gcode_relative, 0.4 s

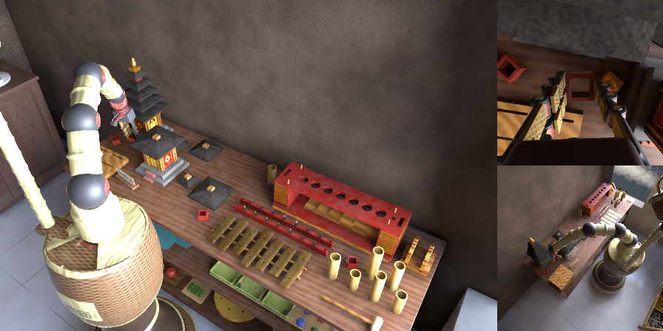R 687 343 110, 18 1 -98, 2 -100 0, 39. Base. Camera -657 -854 1422, 68 29 -67, 37 -93 -2

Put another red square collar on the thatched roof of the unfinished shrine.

G91 G1 X-11.1 Y-31.3 Z83.1 A-0.1 B0.3 C-7.6 S30.5
